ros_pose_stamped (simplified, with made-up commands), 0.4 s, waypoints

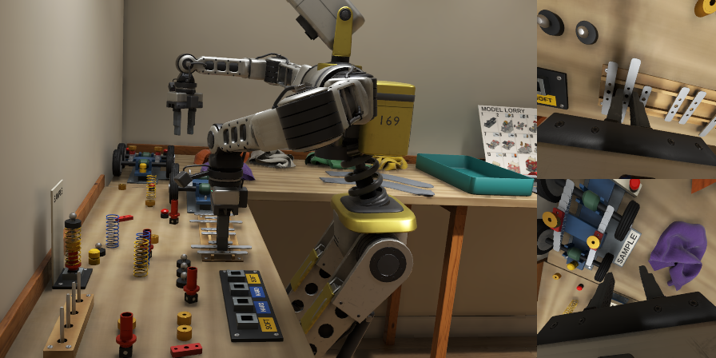R 430 -459 151, 0 0 -100, -68 -73 0, 44. L 291 243 23, -1 0 -100, 9 -100 0, 13. Base. Camera 291 1311 384, -8 -98 -21, -100 6 7
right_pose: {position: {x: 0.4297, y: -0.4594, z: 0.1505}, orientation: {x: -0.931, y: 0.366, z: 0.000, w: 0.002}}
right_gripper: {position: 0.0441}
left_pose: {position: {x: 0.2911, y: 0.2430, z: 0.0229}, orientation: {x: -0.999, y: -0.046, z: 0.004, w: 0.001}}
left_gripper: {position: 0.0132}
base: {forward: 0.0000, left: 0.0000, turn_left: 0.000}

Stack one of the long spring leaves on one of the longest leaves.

right_pose: {position: {x: 0.4305, y: -0.4594, z: 0.1508}, orientation: {x: -0.931, y: 0.366, z: 0.000, w: 0.002}}
left_pose: {position: {x: 0.3078, y: 0.1919, z: 0.0529}, orientation: {x: -0.993, y: -0.120, z: 0.001, w: 0.002}}
left_gripper: {position: 0.0002}
